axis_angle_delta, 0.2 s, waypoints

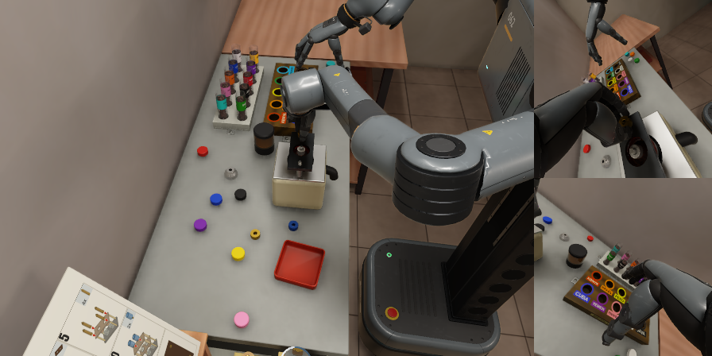R 488 -260 996, 1 0 -100, 100 -1 1, 96, tips 17 -13 122, 29 106 123, 6 107 125, -18 107 121. L 510 0 976, -1 2 -100, -14 99 2, 16, tips 16 -29 123, 25 -62 124, 6 -61 124, -13 -41 58. Base. Camera 472 717 1642, 12 -64 -76, -99 -16 -2

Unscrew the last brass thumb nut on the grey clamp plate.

right position: 0.1 0.0 0.0
left position: 0.0 0.0 -0.2; rotation: -0.01 -0.02 1.00 18.0; gripper: 0.1; thumb: 0.2 -1.6 -0.4; index: -0.1 0.8 -0.2; middle: 0.0 0.8 -0.3; ring: 0.0 0.0 -0.1
base: 0.0 0.0 0.0
